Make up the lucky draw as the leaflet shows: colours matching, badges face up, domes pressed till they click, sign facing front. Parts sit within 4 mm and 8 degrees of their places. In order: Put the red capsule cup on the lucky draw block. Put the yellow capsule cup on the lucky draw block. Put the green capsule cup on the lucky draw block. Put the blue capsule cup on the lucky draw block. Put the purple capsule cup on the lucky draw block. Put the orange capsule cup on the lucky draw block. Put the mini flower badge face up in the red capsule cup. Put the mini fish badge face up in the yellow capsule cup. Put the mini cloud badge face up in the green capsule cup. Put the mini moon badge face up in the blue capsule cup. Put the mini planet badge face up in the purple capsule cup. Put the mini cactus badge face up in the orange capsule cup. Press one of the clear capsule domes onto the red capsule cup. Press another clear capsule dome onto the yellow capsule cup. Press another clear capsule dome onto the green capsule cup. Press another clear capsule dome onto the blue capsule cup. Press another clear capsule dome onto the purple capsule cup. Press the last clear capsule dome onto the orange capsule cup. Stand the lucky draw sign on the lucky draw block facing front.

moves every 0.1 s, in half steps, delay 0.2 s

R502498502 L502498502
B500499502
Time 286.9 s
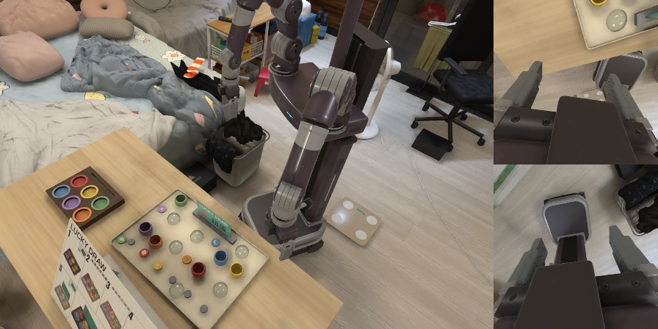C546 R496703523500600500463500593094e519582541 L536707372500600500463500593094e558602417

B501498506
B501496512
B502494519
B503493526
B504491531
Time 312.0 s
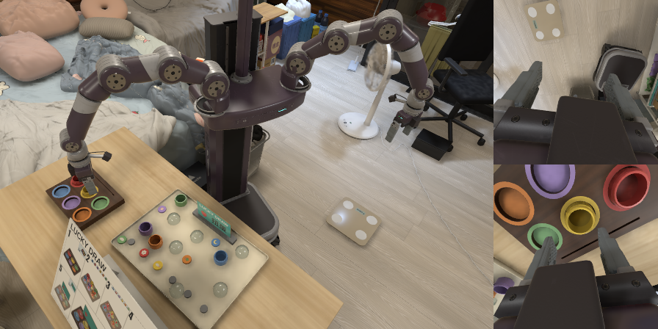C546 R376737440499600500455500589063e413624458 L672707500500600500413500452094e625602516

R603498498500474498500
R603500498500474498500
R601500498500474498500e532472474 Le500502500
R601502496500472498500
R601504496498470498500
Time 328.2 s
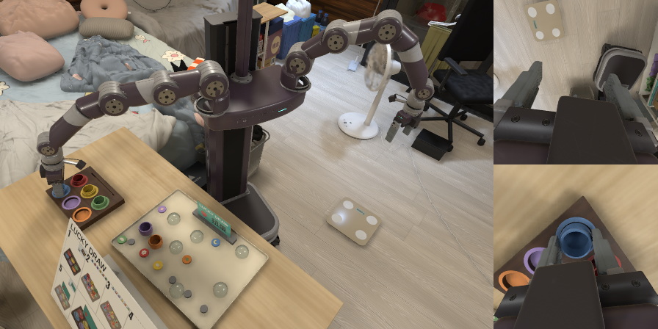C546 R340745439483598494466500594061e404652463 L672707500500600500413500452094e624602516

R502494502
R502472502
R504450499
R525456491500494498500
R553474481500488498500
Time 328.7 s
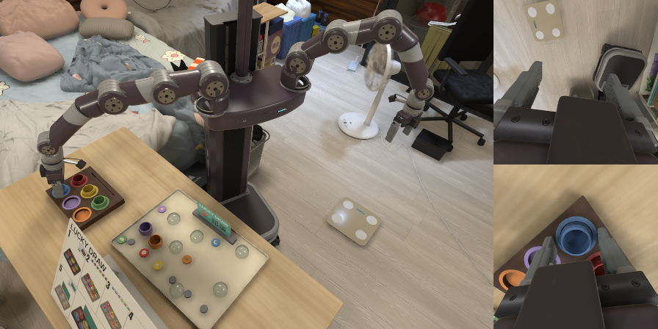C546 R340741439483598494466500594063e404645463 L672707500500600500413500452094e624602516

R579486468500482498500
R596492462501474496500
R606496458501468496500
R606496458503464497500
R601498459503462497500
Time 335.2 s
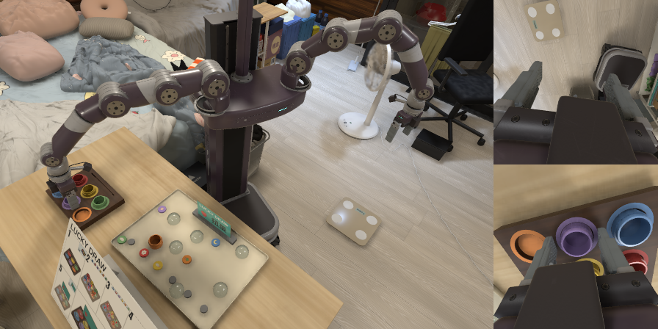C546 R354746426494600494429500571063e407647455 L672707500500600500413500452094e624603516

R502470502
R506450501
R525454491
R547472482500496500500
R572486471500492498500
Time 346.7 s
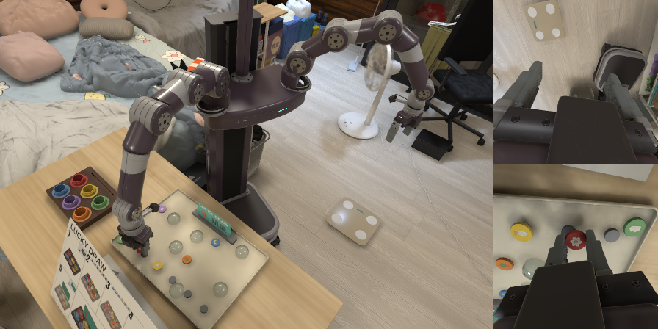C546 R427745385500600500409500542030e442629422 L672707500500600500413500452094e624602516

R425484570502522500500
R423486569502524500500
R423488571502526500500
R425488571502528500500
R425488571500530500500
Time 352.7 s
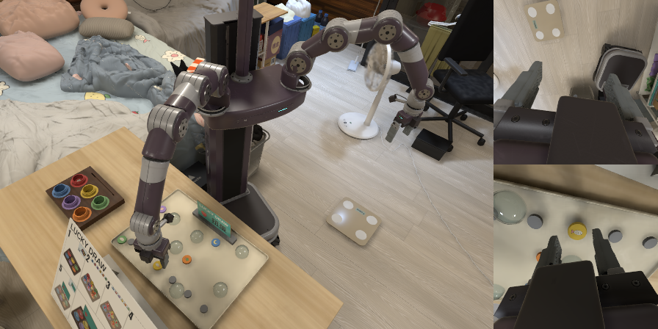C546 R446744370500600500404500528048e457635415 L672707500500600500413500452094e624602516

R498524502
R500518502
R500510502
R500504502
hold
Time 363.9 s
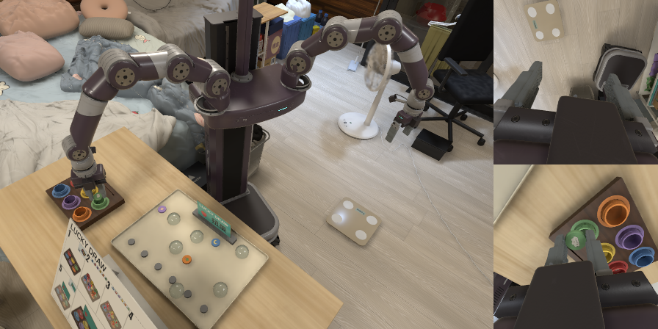C546 R384731423501600500404501473030e418620449 L672707500500600500413500452094e624603516

R491524512500504502500
hold
hold
hold
R499510504
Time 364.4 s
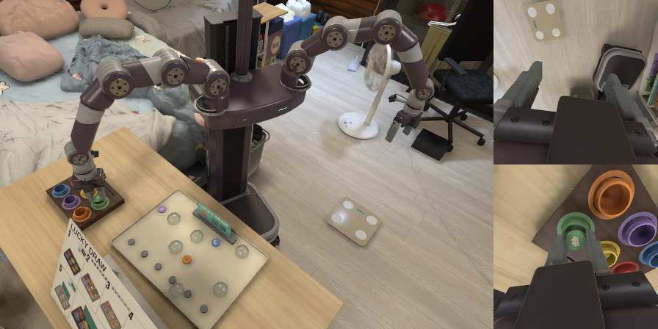C546 R381739427500600500402500479030e415625450 L672707500500600500413500452094e624603516

R499518504
R500516502
R500508502500500500513
hold
hold
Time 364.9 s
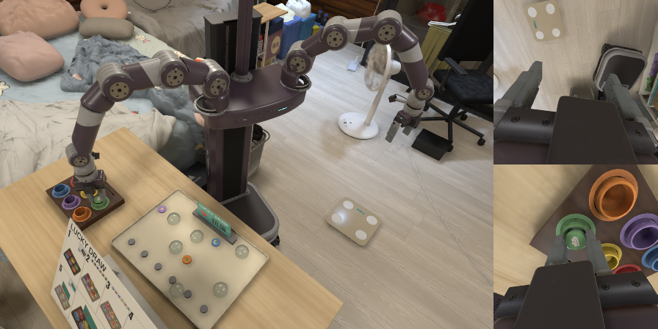C546 R381742428500600500402500479030e415628450 L672707500500600500413500452094e624603516

hold
R504496501
R515484497500496500500
R531470490498490500505
R557470482498478500500
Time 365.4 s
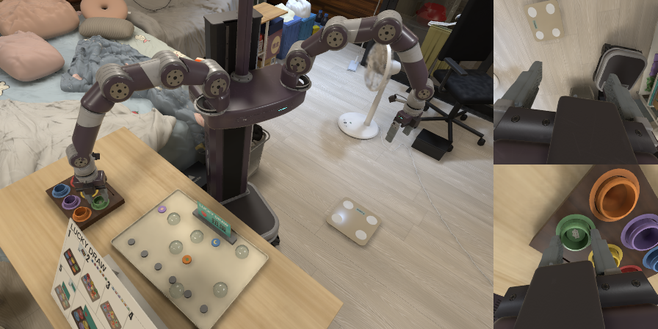C546 R381742428500600500402500478043e415627450 L672707500500600500413500452094e624603516

R583480475498464500500
R599490471497454497500
R605494468497446495500
R606496466497438495500
R605498468495434495500
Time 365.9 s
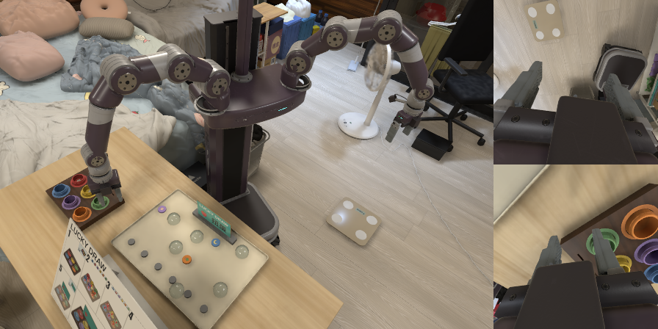C546 R401736421501600498414500450048e426616443 L672707500500600500413500452094e624603516

R605498468495430495500
R607498468495426493500
R607498468497424493500
R605500468497424493500
R607502470498424491500
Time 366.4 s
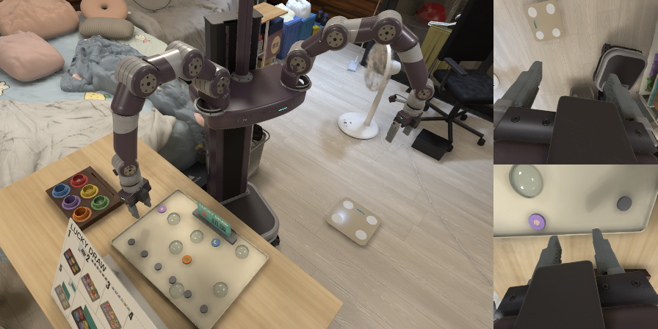C546 R430736413506600497462500407048e442613433 L672707500500600500413500452094e624603516

R607502470500426492500
R605502470500428492500
R605504472502430492500
R605506470502436492500
R605506470501440494500
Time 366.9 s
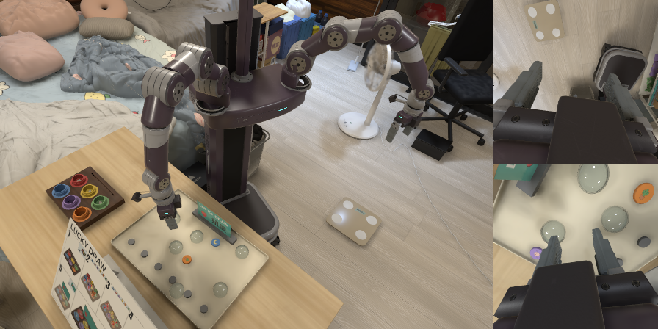C546 R456737405511599504525501403048e457614426 L672707500500600500413500452094e624603516

R603508471501448494500
R596510474501456494500
R575518478501468496500
R551522485501482496500
R524514493500492498500
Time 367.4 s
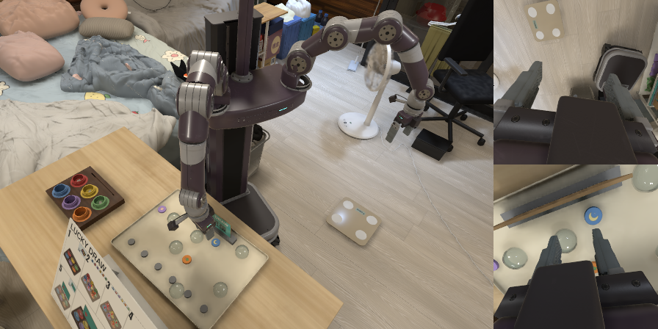C546 R486740397511599513572501431048e480621419 L672707500500600500413500452094e624603516

hold
R500498500498500498500
hold
hold
R496514499
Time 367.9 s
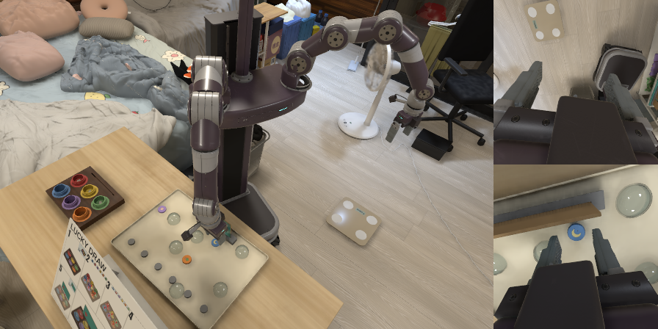C546 R491742395511598514576500435048e482623418 L672707500500600500413500452094e624603516

R494530501
R496536501
R498534502
R500524500
R500514502498500500460
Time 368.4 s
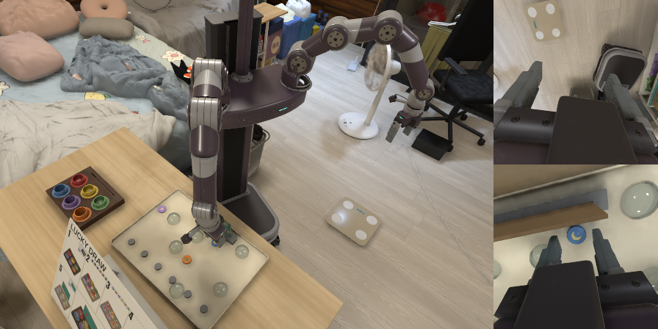C546 R491749395511598514576500435048e482630416 L672707500500600500413500452094e624603516

R498506502498500500460
R498502502500500500460
R500500502500500500490
R500496502500500500490
R500476502500500500490
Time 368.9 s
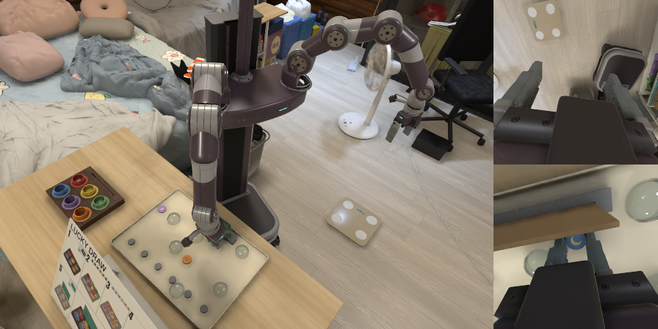C546 R491752395511598513576500435030e482632416 L672707500500600500413500452094e624603516

R493454503
R469444510500510500500
R440448520500522500500
R416464527500534500500
R399480531502544500500
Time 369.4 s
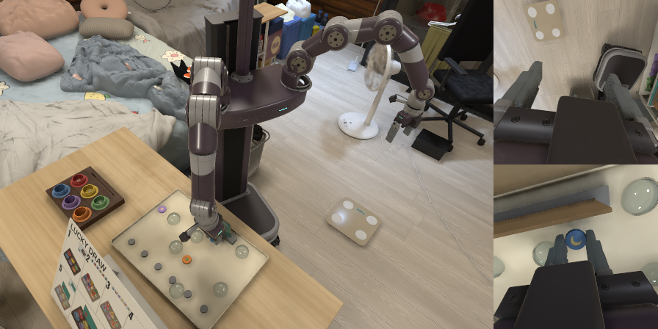C546 R486742396512599512573499431030e477621419 L672707500500600500413500452094e624603516

R395488532502554500500
R393490532502560500500
R393492532502564500500
R394492534502568502500
R393490532502572502500
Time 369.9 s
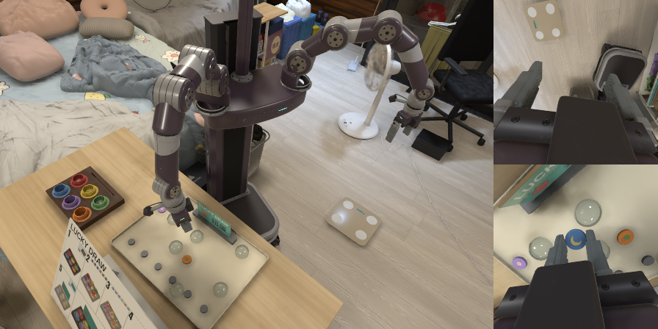C546 R462737403517598506538499408030e459616425 L672707500500600500413500452094e624603516

R393490532500574502500
R393492532500576502500
R395494532502578500500
R397494531502578500500e439498536 Le500502500
R397496531502576502500
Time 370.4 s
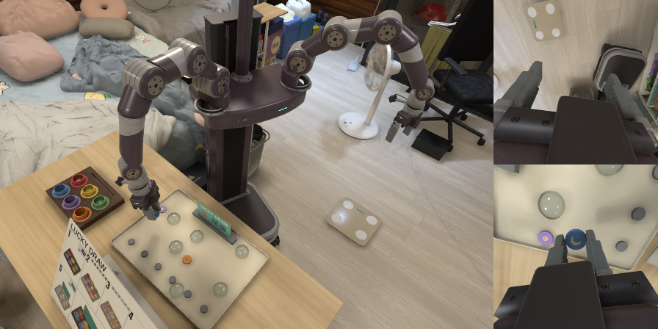C546 R433735412517598494471499404030e439614437 L672707500500600500413500452094e624603516

R397496531500576502500
R397498531500578500500
R395498532500578500500
R392500534502578500500
R390500535502576502500
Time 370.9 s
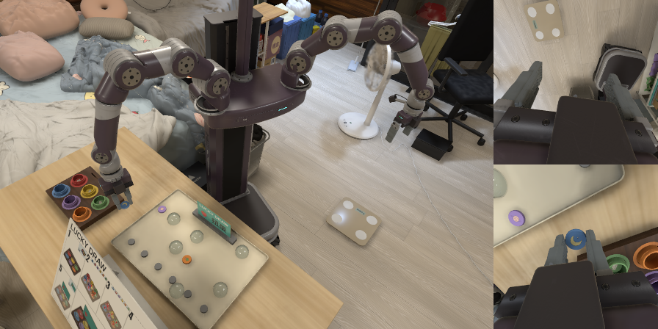C546 R403734420509598484411501454030e421616450 L672707500500600500413500452094e624603516

R390500535502574502500
R390498535500572502500
R390498535500570502500
R389500537500564502500
R391500537502560502500
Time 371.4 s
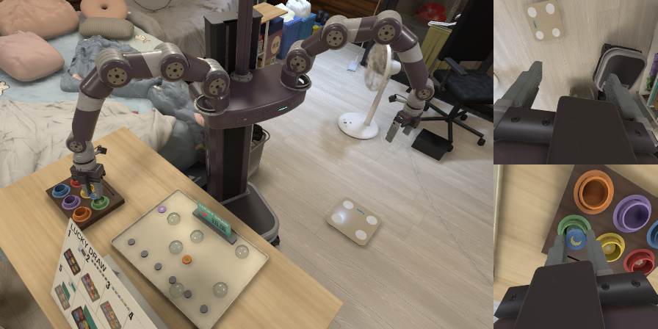C546 R376734428498598483401501516030e413621457 L672707500500600500413500452094e624603516

R394502536502554502500
R400506533500544502500
R423514526500532502500
R447518519500520502500
R471514510500510502500
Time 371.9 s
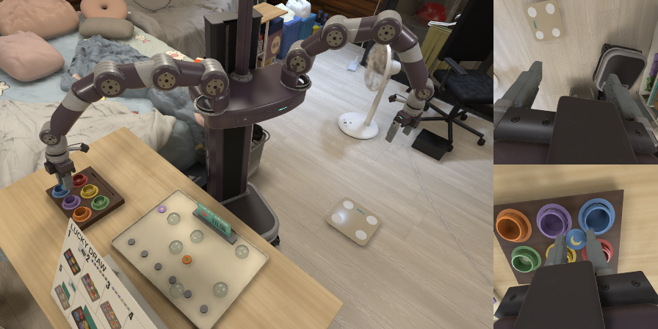C546 R345735438490599487425501566030e404641465 L672707500500600500413500452094e624603516

hold
hold
hold
hold
hold
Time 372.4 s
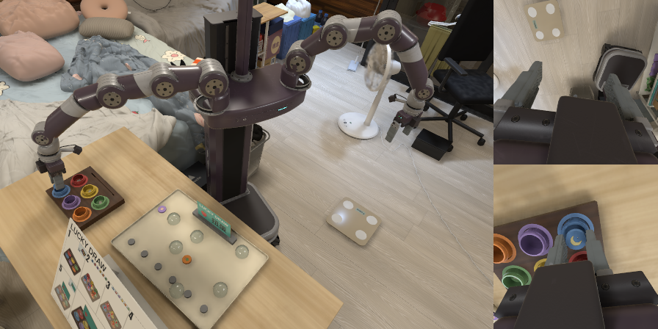C546 R340738439488598487429500571030e403647466 L672707500500600500413500452094e624603516

R502510498
R502520498
R500518498
R500508500500500502513
R502502500
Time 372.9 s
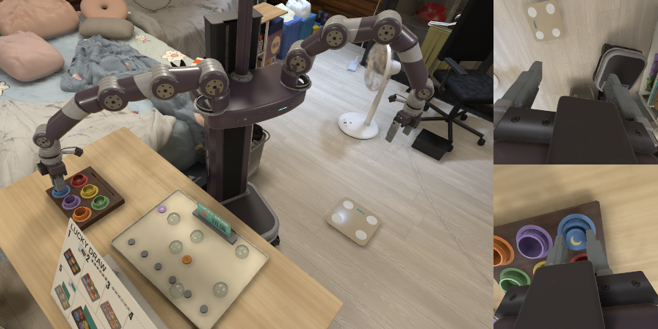C546 R340741439488599488429500571030e404649466 L672707500500600500413500452094e624603516

hold
hold
R504496501
R515484499503498497500
R531470499505492495505
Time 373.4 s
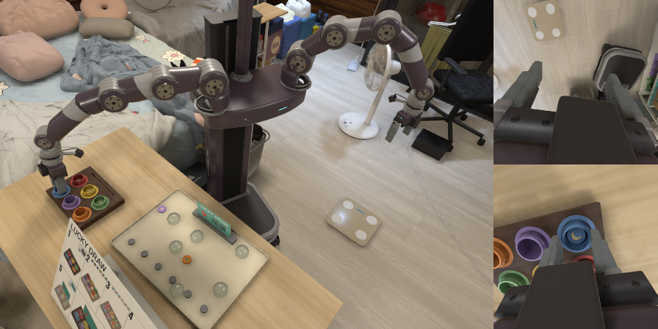C546 R340742439488598487429500571043e404649466 L672707500500600500413500452094e624603516

R560472497510482492500
R586480492513472488500
R598488491515464489500
R605494490514456491500
R605498490512452492500
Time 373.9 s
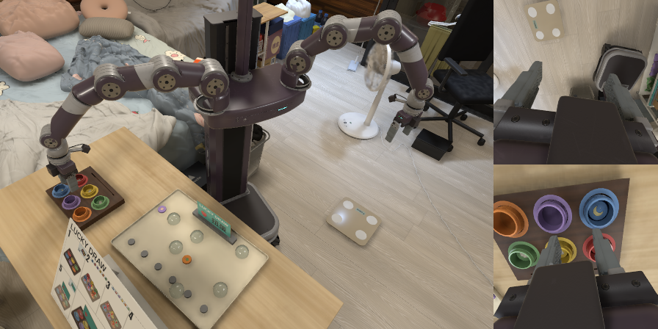C546 R355736437495600494419500558048e406636462 L672707500500600500413500452094e624603516

R603498490507448495500
R605500488502444498500
R605500488500442498500
R603500488500442498500
R603504488500442498500
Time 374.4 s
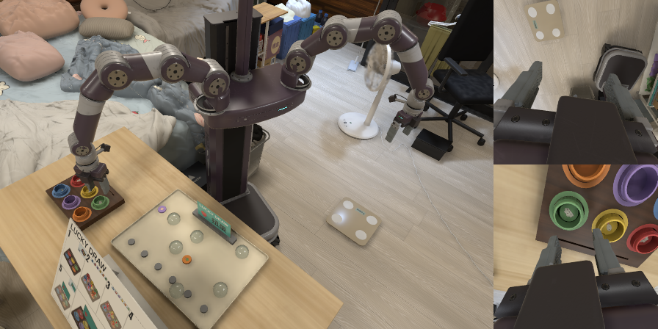C546 R383736434499600500401499513048e414621454 L672707500500600500413500452094e624603516

R603506488500444498500
R603506488498444498500
R603506486497448497500
R604506484495452495500
R600510485493458494500
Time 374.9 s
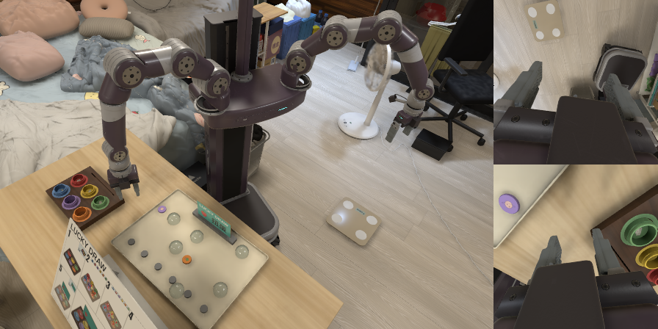C546 R411738431499600499408499461048e425614446 L672707500500600500413500452094e624603516

R593514486493466494500
R574518490495476495500
R550520495495484495500
R523512497
R504502499
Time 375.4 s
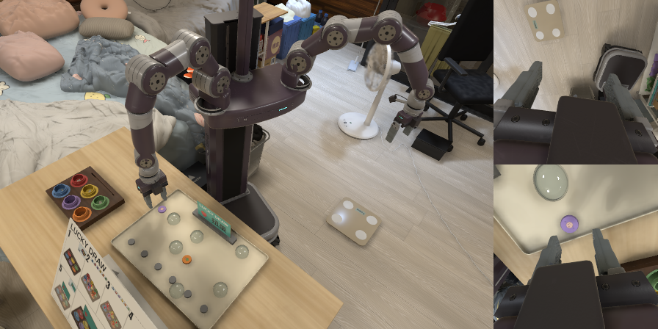C546 R436742428504600495426500433048e443617443 L672707500500600500413500452094e624603516

hold
hold
R502514502
R502530502
R500536502
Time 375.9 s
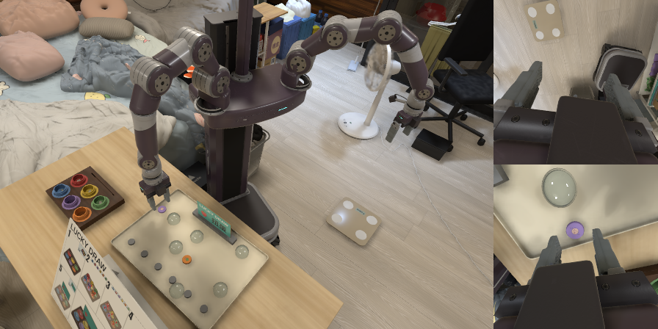C546 R437744428505600495426500432048e443619444 L672707500500600500413500452094e624603516

R500534502
R500524500
R500514500
R498506502
hold
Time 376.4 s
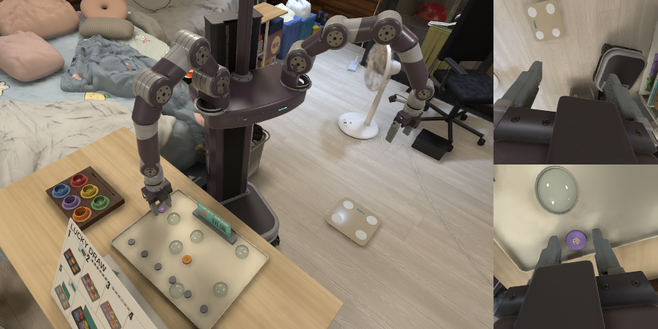C546 R437752428505600495426500432048e443627443 L672707500500600500413500452094e624603516

hold
R500500502500500500460
R500500502500500500460
R500500502500500500460
R500500500500500500490
